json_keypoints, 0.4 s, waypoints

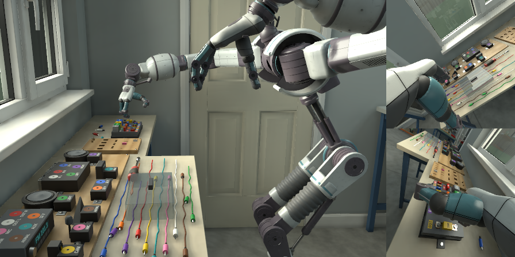R 784 -386 61, -2 2 -100, 29 96 1, 0, tips 116 60 78, 27 76 136, 9 54 93. L 362 581 369, 0 0 -100, -100 0 0, 119, tips 22 14 152, 30 -130 154, 6 -130 154. Base. Camera 445 1503 487, 0 -97 -25, -100 0 0
{"right": {"points": [786.5, -388.2, 180.6, 781.5, -395.8, 60.5, 787.3, -376.7, 60.7], "thumb": [115.6, 59.9, 78.2], "index": [26.6, 75.9, 135.7], "middle": [8.9, 54.4, 92.7]}, "left": {"points": [362.0, 581.9, 489.5, 292.4, 581.8, 369.6, 431.4, 581.2, 369.4], "thumb": [21.5, 13.6, 151.9], "index": [29.9, -129.7, 153.6], "middle": [5.8, -130.2, 154.5]}, "base": [0.0, 0.0, 0.000]}

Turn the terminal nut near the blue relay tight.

{"right": {"points": [801.9, -387.6, 178.9, 795.3, -391.3, 58.7, 810.8, -378.5, 59.2], "thumb": [115.6, 60.0, 78.3], "index": [26.8, 76.1, 135.3], "middle": [8.9, 54.4, 92.8]}, "left": {"points": [362.1, 582.3, 489.3, 292.4, 582.2, 369.4, 431.4, 581.6, 369.2]}}
